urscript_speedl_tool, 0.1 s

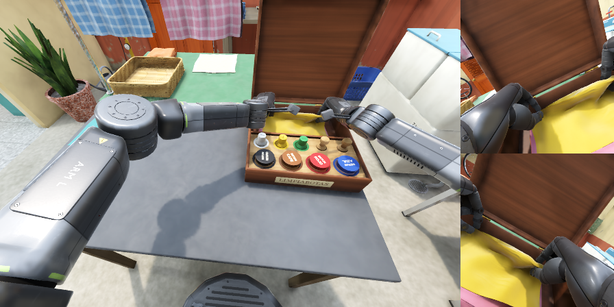R 324 428 531, -14 89 43, 11 -42 90, 0, tips 15 39 125, 17 51 126, 7 45 63, -10 43 56, -22 42 51. L 154 426 559, 34 87 36, -12 42 -90, 0, tips 16 -45 123, 16 -60 124, 7 -45 63, -11 -43 56, -22 -42 51. Base. Head 5 42. Camera 1283, -1 77 64, 100 1 0

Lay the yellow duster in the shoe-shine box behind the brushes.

speedl(in_tool([0.000, 0.000, 0.000, 0.00, 0.00, 0.00]), a=5) # right
rq_move(255) # right
set_thumb([0.000, 0.000, 0.000]) # right
set_index([0.000, 0.000, 0.000]) # right
set_middle([0.000, 0.000, 0.000]) # right
set_ring([0.000, 0.000, 0.000]) # right
set_little([0.000, 0.000, 0.000]) # right
speedl(in_tool([0.000, 0.002, 0.005, 0.00, 0.00, 0.00]), a=5) # left
rq_move(254) # left
set_thumb([0.000, 0.000, 0.000]) # left
set_index([0.000, 0.000, 0.000]) # left
set_middle([0.000, 0.000, 0.000]) # left
set_ring([0.000, 0.000, 0.000]) # left
set_little([0.000, 0.000, 0.000]) # left
set_base([0.000, 0.000, 0.00])
set_head([0.00, 0.00])
